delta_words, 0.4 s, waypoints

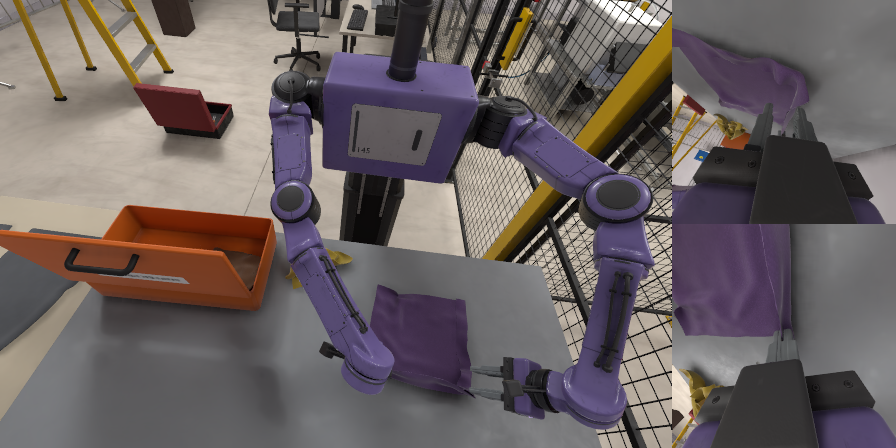R 115 766 187, 17 96 22, -13 24 -96, 2. L 342 721 148, -47 84 27, -23 18 -96, 31. Base. Camera 1657, 4 78 62, 100 -4 0

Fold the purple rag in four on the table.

R right 0 close 1 L right 13 up 16 away 6 tipnear 10 cw 16 open 4
